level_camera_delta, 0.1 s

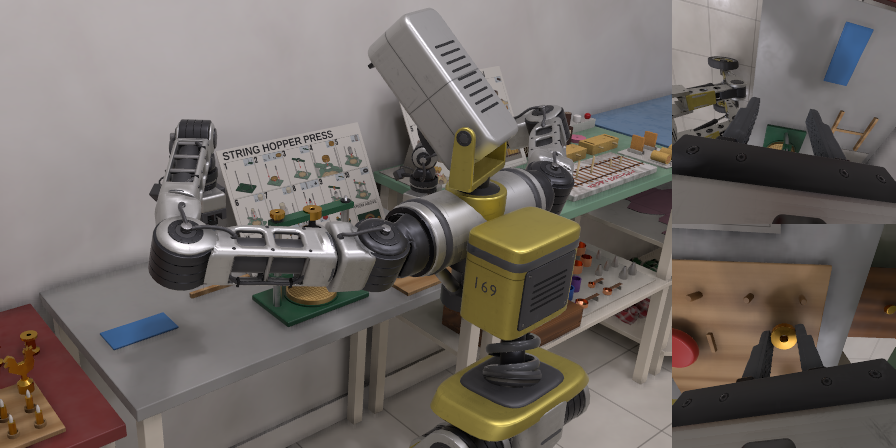R 232 814 1726, 0 100 0, 60 0 80, 29. L -226 623 1238, 0 100 0, -61 0 79, 59. Base. Camera 854, 1 42 91, 100 -3 0

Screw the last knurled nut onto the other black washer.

R492476492500481499471 L500500500500500500500 B500500500
